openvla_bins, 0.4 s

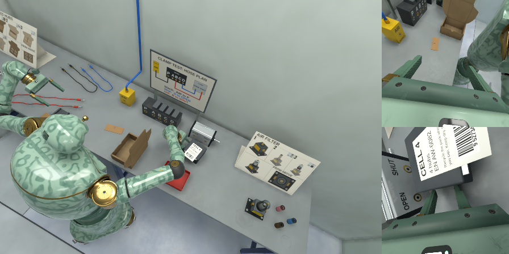R -33 121 1323, 44 42 79, -60 80 -9, 42. L -765 -170 1083, 64 60 48, -29 77 -57, 110. Base. Camera 2064, 17 -54 -83

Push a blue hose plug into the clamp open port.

159 152 119 128 128 129 97 128 128 128 128 128 128 255 128 128 128
